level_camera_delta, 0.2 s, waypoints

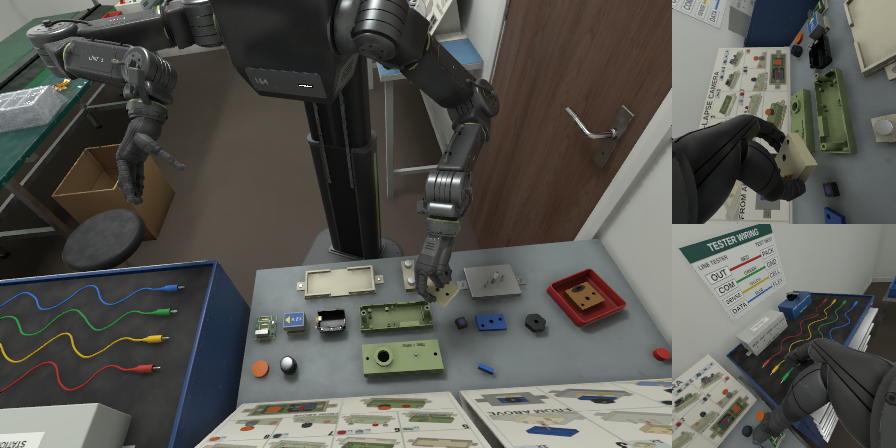R -366 373 450, 50 58 -65, -86 24 -44, 81, tips 13 -10 103, 18 89 104, 3 90 105, -11 90 102, -24 88 86. L 129 646 362, 32 88 -34, 73 1 69, 45, tips 13 -10 104, 19 -68 105, 6 -67 105, -9 -36 47, -18 -35 43. Base. Camera 1563, -10 76 65, 99 13 0

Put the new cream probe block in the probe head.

R500500500500500500500 L540502519501472499485t501477496i499511499m500513497r500500500l500501501 B500500500
